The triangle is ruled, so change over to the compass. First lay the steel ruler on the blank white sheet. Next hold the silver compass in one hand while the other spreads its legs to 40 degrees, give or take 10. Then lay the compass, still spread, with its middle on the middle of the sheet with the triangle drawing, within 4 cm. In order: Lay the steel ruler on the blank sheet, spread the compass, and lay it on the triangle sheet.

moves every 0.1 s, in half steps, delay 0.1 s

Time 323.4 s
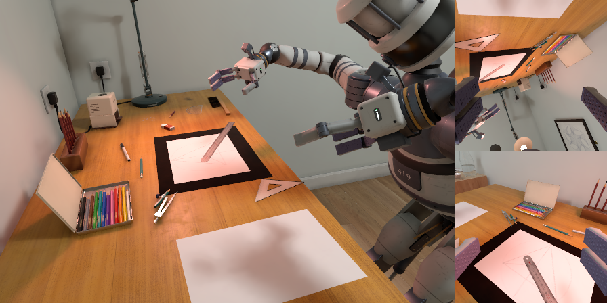C526 R496566495435530430426497568120e598567549 L534561379429551549431464437120e610553297

hold
R500496498
R495486492497498506500
R489468483491496515500
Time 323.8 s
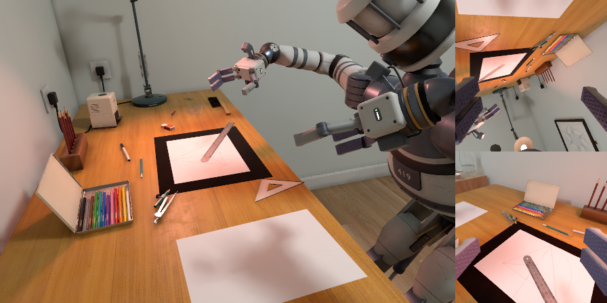C526 R496566495435530430426497568120e597567549 L534561379429551549431464437120e610553297

R482446471484496523500
R475424464477498532500e476502500
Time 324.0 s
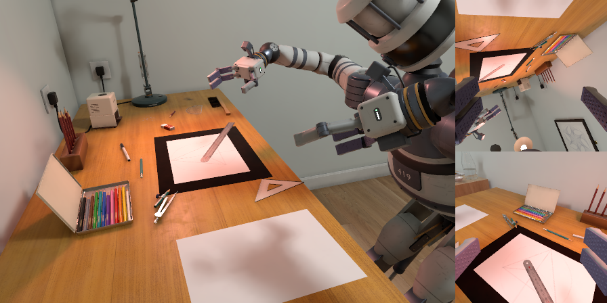C526 R495562493434524428426495567120e595568549 L534561379429551549431464437120e610553297

R469404463471500539500e470500501
R463388467468506543500e460502499
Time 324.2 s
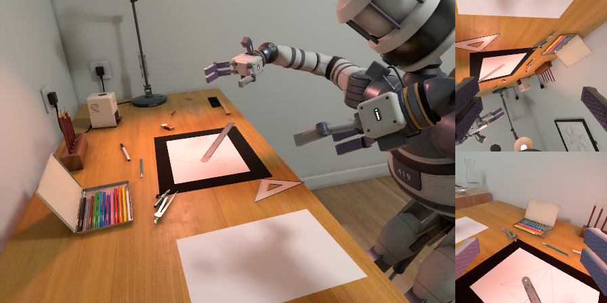C526 R492554489433510426426492566120e592568549 L534561379429551549431464437120e610553297

R458380477464514543500e452506498
R451382488463522539500e447504494
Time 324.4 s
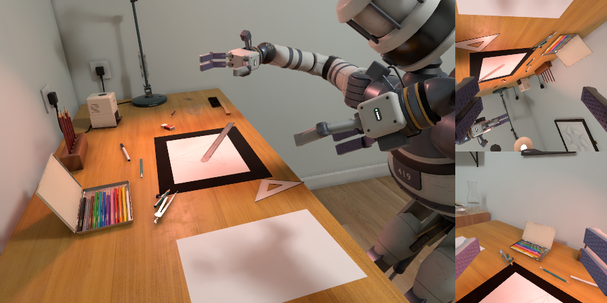C526 R488543486431493428428489569120e587568549 L534561379429551549431464437120e610553297

R442396501465532531500e441500493
R430420508469542517500e437494489
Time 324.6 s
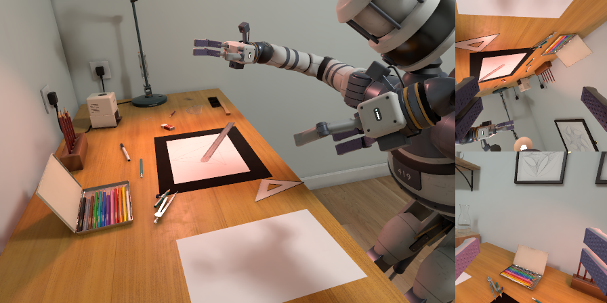C526 R484532485428476435435489575120e582568548 L534561379429551549431464437120e610553297

R422456509480548498500e435488485
R424498502494548480500
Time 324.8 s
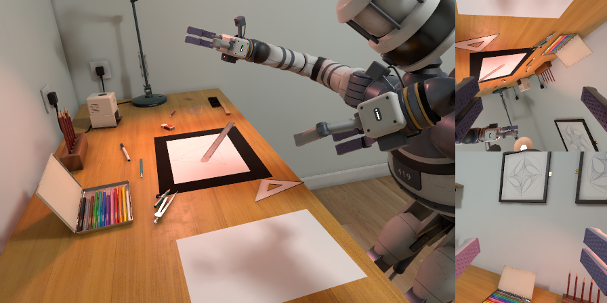C526 R476525486421467448447494585120e575567547 L534561379429551549431464437120e610553297

R429542494513548463500
R437588493536546449500e440474477 Le500500502
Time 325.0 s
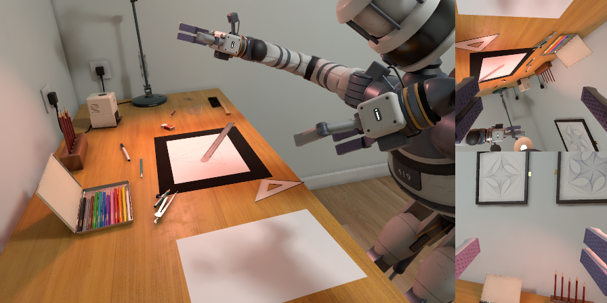C526 R469525486412473462461498592120e569565545 L534561379429551549431464437120e610553297

R454624506559538439500
R472640530575530435500
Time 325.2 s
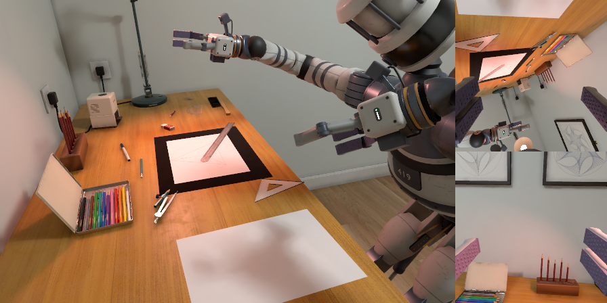C526 R463535485404494473474492596120e564562543 L534561379429551549431464437120e610553297

R490646551583520435500
R507638562583508435500
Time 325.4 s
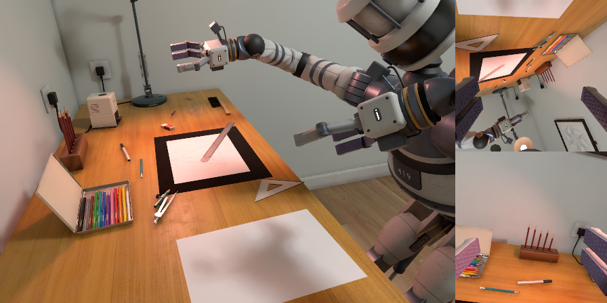C526 R461549489403521484479472593120e561561541 L534561379429551549431464437120e610553297

R525628562579496433500
R541618557572484432500
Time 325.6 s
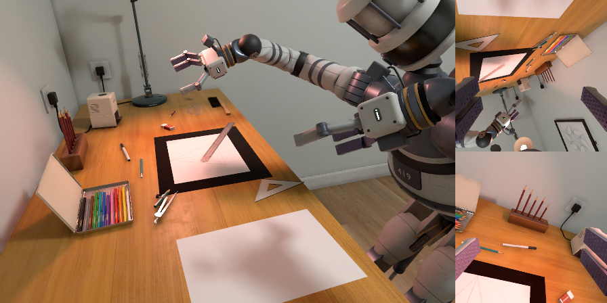C526 R462562495410543494472452583120e560560541 L534561379429551549431464437120e610553297

R552602548565476434500
R558586539555472437500
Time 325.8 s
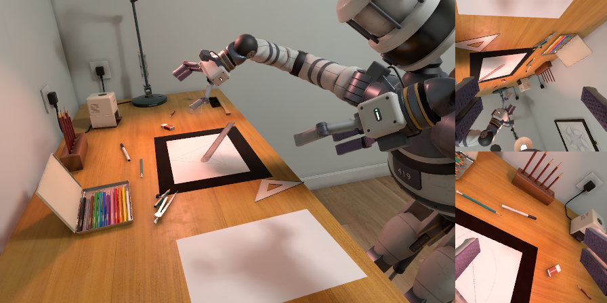C526 R466573500422562502455442568120e559560540 L534561379429551549431464437120e610553297

R559570531543470442500
R556556523536470447500
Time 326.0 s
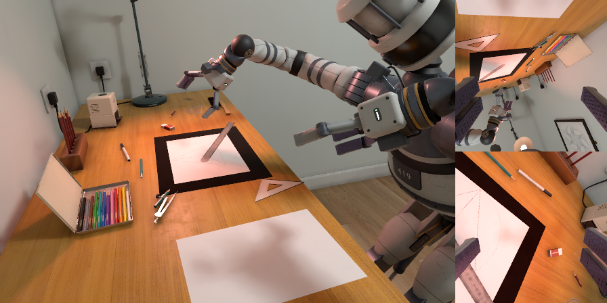C526 R472581504435576507438442552120e559559540 L534561379429551549431464437120e610553297

R550542518526472456500
R541530513519476464500
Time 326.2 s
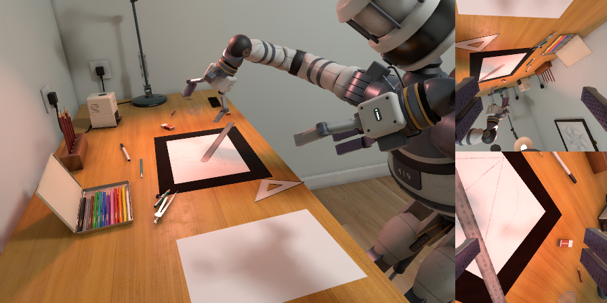C526 R477586506448585509423449539120e558559539 L534561379429551549431464437120e610553297

R531520509512482475500
R518512504509490483500
